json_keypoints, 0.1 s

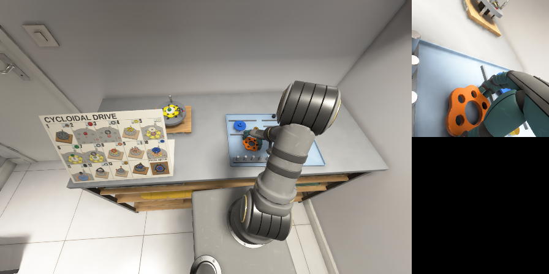R 393 -110 20, 1 1 -100, 78 62 2, 70, tips 13 -3 104, 20 80 105, 6 81 105. Base. Head -6 57. Camera 10 151 691, 55 -6 -83, -10 -99 0
{"arm": {"points": [391.9, -111.4, 140.3, 358.0, -138.3, 19.6, 428.7, -82.0, 21.0], "thumb": [12.6, -2.6, 104.2], "index": [19.7, 79.8, 104.7], "middle": [5.8, 80.9, 104.9]}, "base": [0.0, 0.0, 0.000], "head": [-0.103, 0.987]}

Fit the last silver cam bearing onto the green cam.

{"arm": {"points": [391.7, -111.2, 156.0, 363.4, -133.6, 35.5, 422.8, -86.3, 36.7], "thumb": [12.7, 7.1, 105.0], "index": [19.3, 74.5, 105.1], "middle": [5.7, 77.3, 104.8]}, "base": [0.1, -0.1, 0.000]}
